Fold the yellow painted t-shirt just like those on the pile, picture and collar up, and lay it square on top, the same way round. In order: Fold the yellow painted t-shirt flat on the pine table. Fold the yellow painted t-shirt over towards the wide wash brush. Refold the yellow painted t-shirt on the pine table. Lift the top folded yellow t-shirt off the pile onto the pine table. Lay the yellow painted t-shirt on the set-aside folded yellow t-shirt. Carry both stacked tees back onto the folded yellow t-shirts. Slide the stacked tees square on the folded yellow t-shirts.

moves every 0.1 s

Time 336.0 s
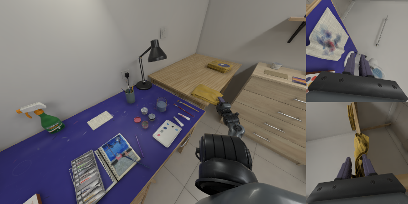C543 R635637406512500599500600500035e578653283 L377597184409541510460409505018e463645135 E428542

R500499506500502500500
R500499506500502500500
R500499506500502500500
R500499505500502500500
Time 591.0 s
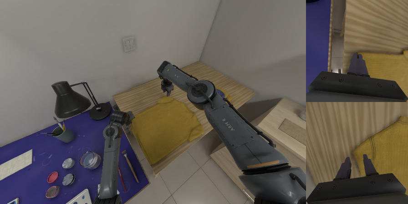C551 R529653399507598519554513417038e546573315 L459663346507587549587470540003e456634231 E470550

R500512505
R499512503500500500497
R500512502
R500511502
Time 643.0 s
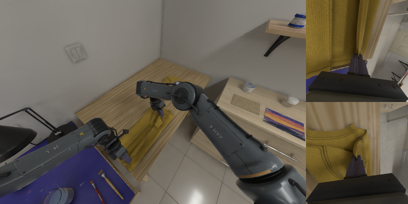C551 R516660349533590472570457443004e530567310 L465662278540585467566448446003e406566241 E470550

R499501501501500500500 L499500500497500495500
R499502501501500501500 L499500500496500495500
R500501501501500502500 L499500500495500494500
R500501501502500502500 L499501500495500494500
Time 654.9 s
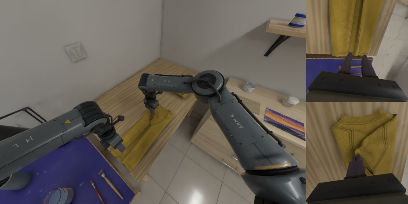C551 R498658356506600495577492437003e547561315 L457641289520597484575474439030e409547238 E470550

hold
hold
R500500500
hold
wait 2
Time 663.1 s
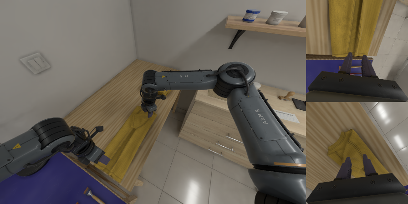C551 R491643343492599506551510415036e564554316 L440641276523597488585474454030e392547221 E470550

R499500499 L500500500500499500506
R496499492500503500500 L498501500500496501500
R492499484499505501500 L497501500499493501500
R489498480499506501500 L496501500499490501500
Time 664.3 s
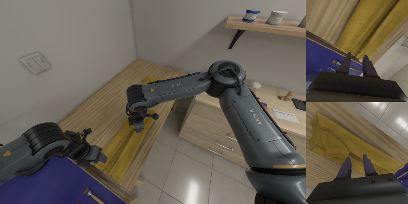C551 R476641315489599507521509403036e555552315 L434644276519598495598481501036e388551218 E470550

R485500471499510501500e484494496 L495503500499485503500
R485501471498510501500e480489493 L495504500499484503500
R485501470498510501500e481494494 L494504500498484502500
R486502471499511502500 L494504500498484502500
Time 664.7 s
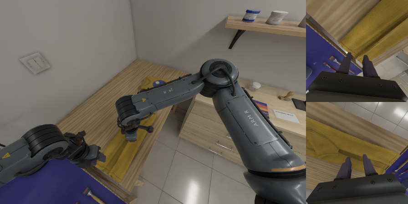C551 R469641302488599506505507400036e546550313 L432646276516599497596485526036e387553217 E470550

R486503472499511502500 L494504500499484503500
R487504473499510501500 L495505499499485503500
R487505472499509501500 L495505499499486503500
R487507473499508501500 L495505499499486502500
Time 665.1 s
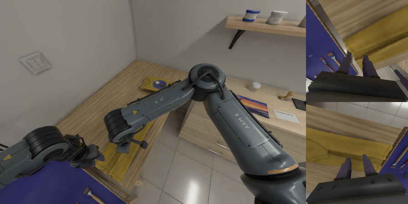C551 R463643290487599507489506401036e538552311 L429648276512599499588490547036e386554216 E470550

R488507474499508501500 L496506499499487502500
R489508476499508502500 L496506499499487502500e501499501
R490509477499508502500 L496506499499487502500e501499501
R491509478499508501500 L496506499499488503500e500505502
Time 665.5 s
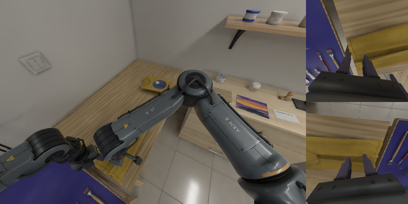C551 R458647279486599507477504403036e529556308 L427651275509600499576494564036e386555216 E470550

R491509479499508501500 L496505499499488502500e500504501
R491509480499508501500e483505492 L496505499499488502500e500503500
R492509480499508501500 L496506499499489502500
R492509481499507501500 L497506499499489502500
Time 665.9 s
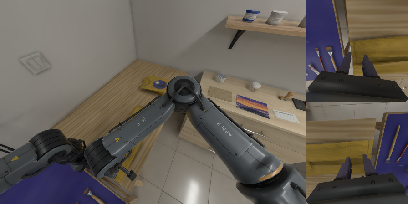C551 R454651270486599508465502406036e522559304 L426653275506600499564497577036e386557217 E470550

R493509482499506501500 L497506499499489502500
R493508484499506501500 L498505500499490502500
R494508485499506501500 L498505500500491502500
R494508486500506501500 L497504499500492501500
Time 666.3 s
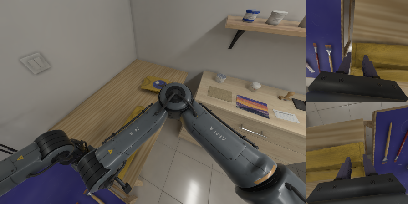C551 R451654264485599508457501410036e516562301 L425655275504600499553499585036e386559217 E470550

R495507488500505501500 L497503499499493501500
R497504493 L498502499
L500501500500499500500
hold
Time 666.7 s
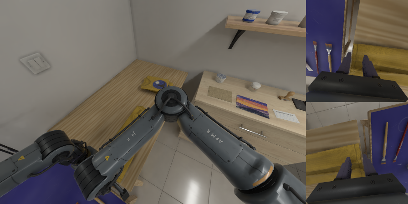C551 R450656261485598509453500412036e513564299 L424656274503600498547500588036e386560218 E470550

R500500500
L500500500
R500503499499500500500 L500503499
R500507499 L500507499
R500510499499500499500 L500510498499500501500
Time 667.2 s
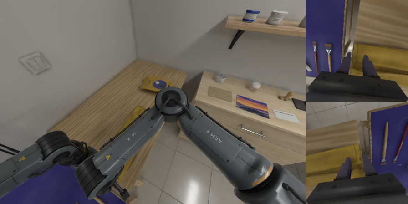C551 R450657261485599508453500412036e513565299 L424657274503600498547500588036e386561218 E470550

R500511499498500499500 L499512497
R500512499 L499512497
R500511499499500499500 L500511497499500500500
R499510498 L500510498
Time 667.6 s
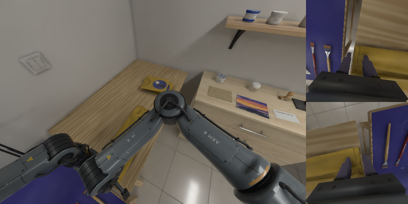C551 R449663260486599506453498412036e512569299 L424663273502600497547502588036e386563219 E470550

R500508499499500500500 L499509499
R500504500499500500500e501500501 L499505499500500501500
Re500497500
R500500500
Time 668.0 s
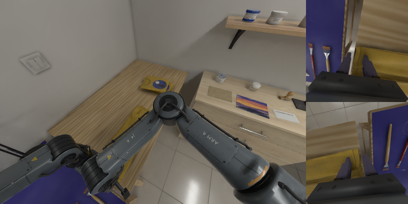C551 R449665260487599504453498412036e512570299 L423665272501600496547502588036e386565219 E470550

hold
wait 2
R500501500
R499502500 L500502500
R499503500 L500503500
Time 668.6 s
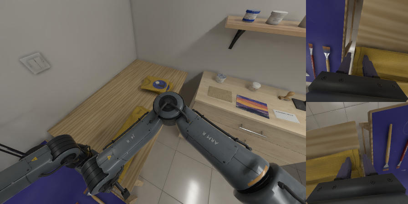C551 R449665260487599504453498412036e512570299 L423665272501600496547502588036e386565219 E470550

R500503500 L500503500
R500503500 L500503500
R499503500 L500504499
L500504499
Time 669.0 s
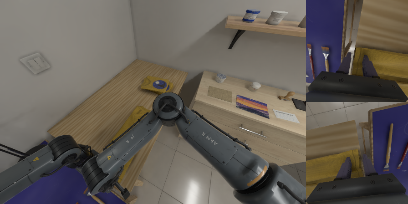C551 R449666260487599505453498412036e512571299 L423666272501600497547502588036e386565219 E470550

hold
R501502500500500500495 L500503500499500500495
R501502501 L501503501
R502503502499500500494 L501503501500500500494
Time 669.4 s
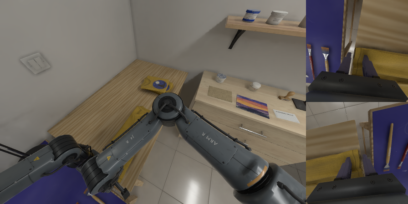C551 R449666260487599505453498412031e512571299 L424666273501600496547502588035e387566220 E470550

R502502503499500501495 L502503502
R502502502500500501494 L502503501499500500494
R502503502500500500494 L502503502
R502503502500500500494 L502503501499500500494
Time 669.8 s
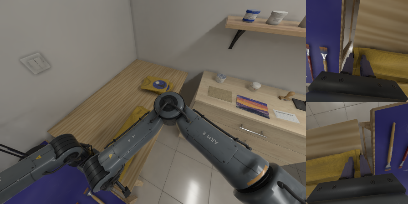C551 R450666261487599505453498412021e513571299 L424667274502600497547502588023e387566220 E470550

R502503503500500500495 L502503501
R502503503500500500494 L502503501499500500494
R502503502
R502503502499500500496 L502504501500499500496
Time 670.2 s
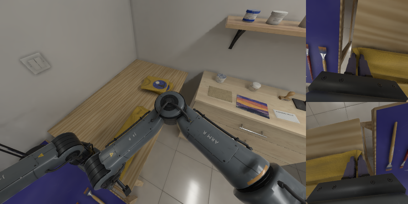C551 R450666262487599505453498412012e514571300 L425666275501600496548503588012e388566222 E470550

R503503503 L503503502
R503503502500500500497 L502503501499500500497
L502503501
hold
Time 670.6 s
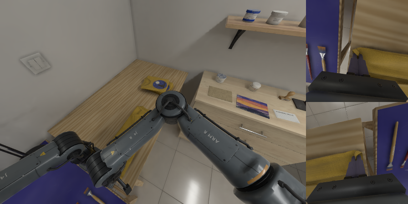C551 R451666263487599504453497412004e514571301 L425666276501600496547503588005e389566223 E470550

hold
L502503500501500499497
hold
hold
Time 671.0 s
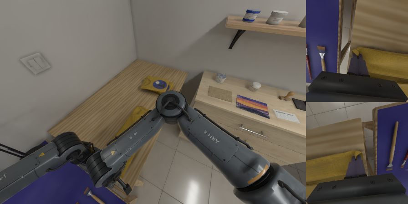C551 R451666263487599504453497412004e515571301 L425666276502600497547502588004e388566222 E470550

L501503500499500500504
hold
hold
hold
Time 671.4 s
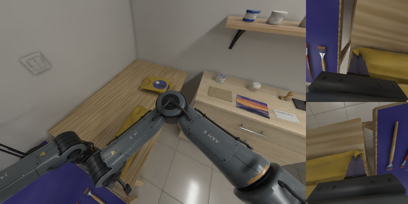C551 R450666263487599504453497412004e514571301 L425666276501600496547503588004e389566223 E470550

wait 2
R502503500501500500500 L501502499501500500500
R501502500 L501501499502501500500
R501501499502500499500 L501501498502501499500
R501500499503500499500 L500500498502500499500
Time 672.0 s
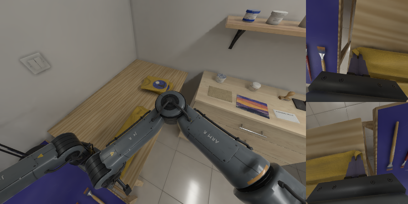C551 R450666263487599506453499412004e513570300 L425666275502600498547501588004e388566221 E470550

R500499498 L499499498502500500500
R499499497502499500500 L499498497503500500500
R499499496504499500500 L499498496504500499500
R498499495505500499500 L498499495504500499500
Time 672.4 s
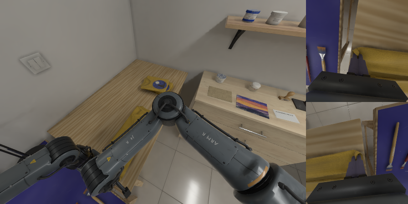C551 R450665262487599510454503412004e511569298 L425666274503600502547497588004e385566217 E470550

R497499493505500499500 L497499494505500500500
R497499493505500499500 L496499493505500500500
R496500493505500500500 L496500493505499500500
R496500493505500500500 L496500493505499500500
